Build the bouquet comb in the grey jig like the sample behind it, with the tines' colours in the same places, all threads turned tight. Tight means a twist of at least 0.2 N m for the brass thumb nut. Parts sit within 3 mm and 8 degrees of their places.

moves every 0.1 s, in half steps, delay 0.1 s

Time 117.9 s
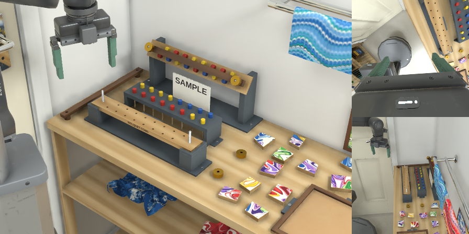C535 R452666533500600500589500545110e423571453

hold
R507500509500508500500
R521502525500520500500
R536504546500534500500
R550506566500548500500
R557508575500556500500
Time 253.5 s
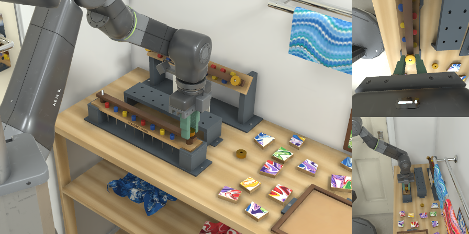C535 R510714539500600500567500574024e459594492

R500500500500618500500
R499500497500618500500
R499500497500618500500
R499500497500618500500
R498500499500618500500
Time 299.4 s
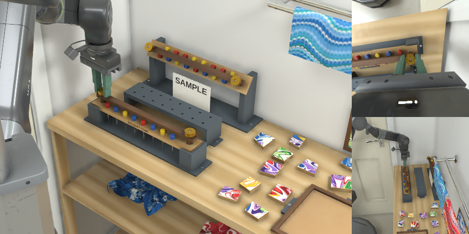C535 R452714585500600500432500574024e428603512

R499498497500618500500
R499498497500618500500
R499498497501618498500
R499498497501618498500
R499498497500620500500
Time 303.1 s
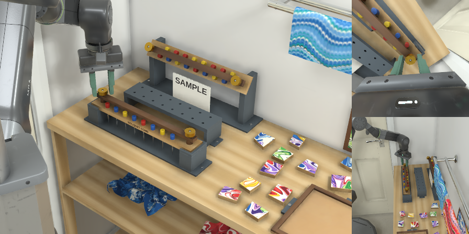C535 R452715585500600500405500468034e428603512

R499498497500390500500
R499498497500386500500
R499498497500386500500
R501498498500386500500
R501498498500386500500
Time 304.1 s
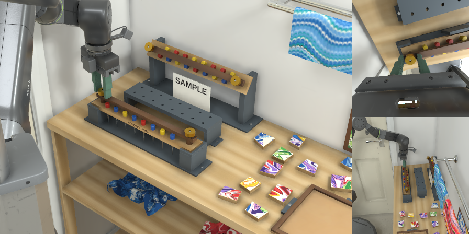C535 R452715585500600500575500434034e428603512

R500496500500386500500
R501498498500386500500
R500500496500386500500
R499498497500386500500
R498498499500396500500
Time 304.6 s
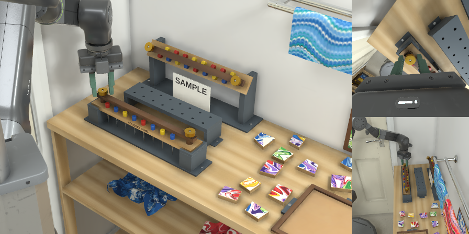C535 R452715585500600500594500535034e428603512

R499498497500414500500
R499498497500442500466
R499498497500474500500
hold
hold
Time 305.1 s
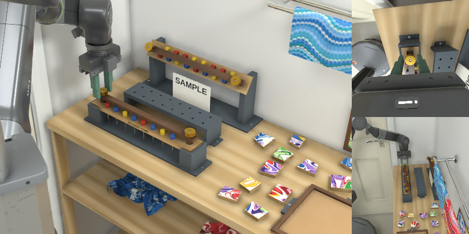C535 R452715585500600500561500579028e428603512

hold
hold
R501498498500516500500
R501498498500544500500
R499498497501574498500
R499498497501600498500
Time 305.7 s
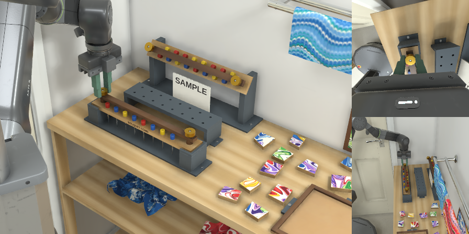C535 R452715585500600500572500569024e428603512

R499498497500614500500
R501498498500618500500
R501498498500618500500
R499498497500618500500
R499498497500618500500
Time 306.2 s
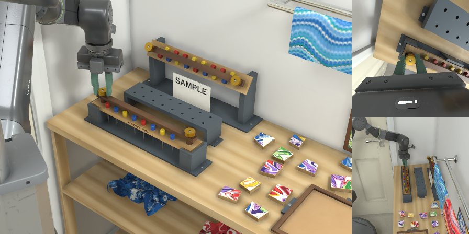C535 R452715585500600500596500474024e428603512

R499498497500618500500
R499498497500612500500
R499498497500600500500
R499498497500586500500
R499498497500572500500
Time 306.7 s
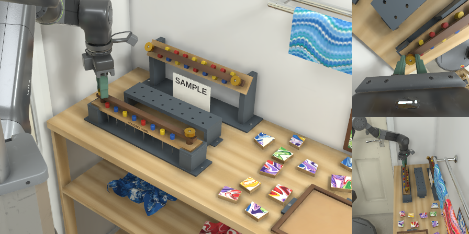C535 R452715585500600500526500403024e428603512

R499498497500566500500
R499498497500564500500
R499498497500564500500
R499498497500564500500
R499498497500564500500
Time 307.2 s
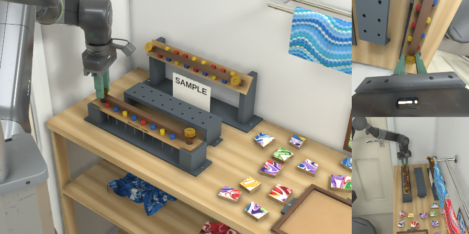C535 R452715585500600500465500406024e428603512

R499498497500566500500
R499498497500566500500
R499498497500564500500
R499498497500558500500
R499498497500546500500
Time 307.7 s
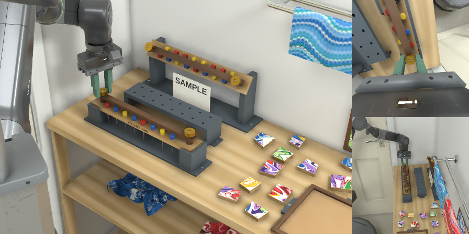C535 R452715585500600500419500442026e428603512

R501498498501530498500
R501498498501516498500
hold
hold
R499498497500502500510
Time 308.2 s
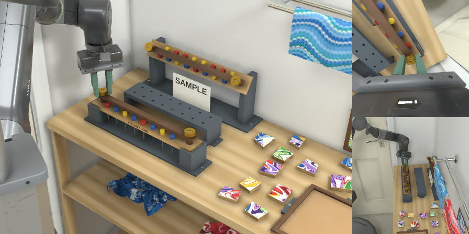C535 R452715585500600500407500462024e428603512

hold
hold
hold
R499494497500502500500
R499480497
R501462498500500500526
